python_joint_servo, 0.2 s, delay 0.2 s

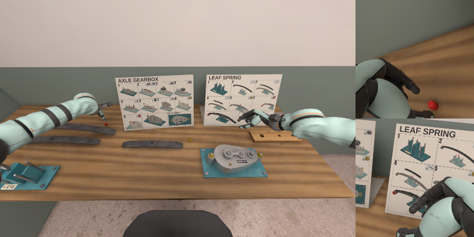R joints 56 96 -68 122 67 -22 92, 471 -272 191, 11 63 -77, 98 -18 -1, 15, tips 12 20 104, 13 59 105, 5 37 62. L joints 60 65 -64 75 68 -69 98, 610 427 81, 5 -7 -100, -75 -66 1, 18, tips 13 -18 104, 13 -61 105, 5 -37 62. Torso joints 279. Base. Head 0 41. Camera 123 0 587, 69 0 -73, 0 -100 0
right.servo_j([0.977, 1.684, -1.186, 2.134, 1.176, -0.375, 1.599])
right.gripper.move(0.015)
right.move_thumb(0.012, 0.020, 0.104)
right.move_index(0.013, 0.059, 0.105)
right.move_middle(0.005, 0.037, 0.062)
left.servo_j([1.050, 1.127, -1.126, 1.302, 1.189, -1.211, 1.710])
left.gripper.move(0.018)
left.move_thumb(0.013, -0.018, 0.104)
left.move_index(0.013, -0.061, 0.105)
left.move_middle(0.005, -0.037, 0.062)
torso.move(0.279)
base.move(0.000, 0.000, 0.000)
head.move(0.001, 0.722)

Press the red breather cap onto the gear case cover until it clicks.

right.servo_j([0.976, 1.686, -1.185, 2.136, 1.175, -0.373, 1.600])
right.move_index(0.013, 0.058, 0.105)
left.servo_j([1.086, 1.027, -1.150, 1.115, 1.175, -1.261, 1.687])
